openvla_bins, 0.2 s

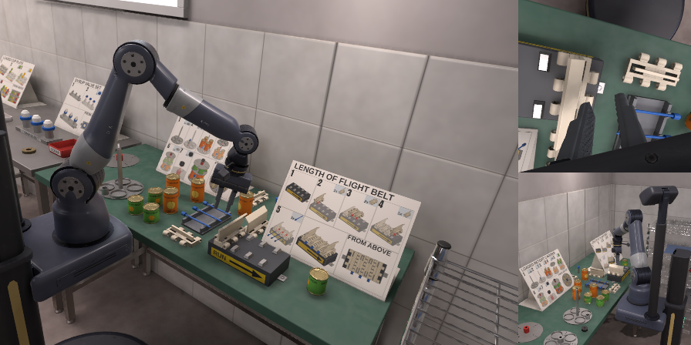R -111 101 1074, -32 87 38, -94 -32 -7, 24. Base. Camera 693, 11 -91 -39

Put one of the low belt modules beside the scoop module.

93 123 139 137 80 94 57 128 128 128
